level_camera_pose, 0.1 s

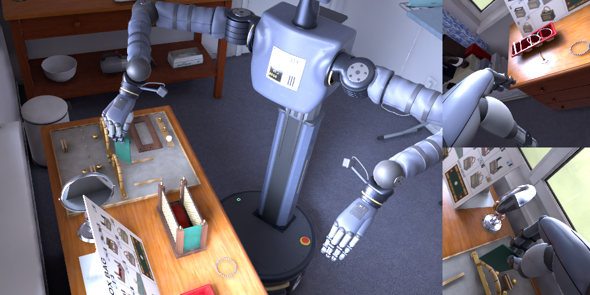R -227 965 1094, -5 100 -1, -48 -3 -88, 0, tips 15 38 124, 23 53 125, 6 52 125, -10 42 58, -22 41 53. L 408 978 758, 0 100 0, 73 0 68, 96, tips 15 12 123, 21 -106 124, 4 -106 125, -13 -107 122, -28 -104 102. Base. Camera 1202, 6 67 74, 100 -9 0
R443741523495600499452497412000t500500500i500500500m500500500r500500500l500500500 L602745439500600500573500568096t500500500i500500500m500500500r500500500l500500500 B500500500

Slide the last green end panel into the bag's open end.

R454739519494600498477497403000t501506498i499498499m500497499l501499501
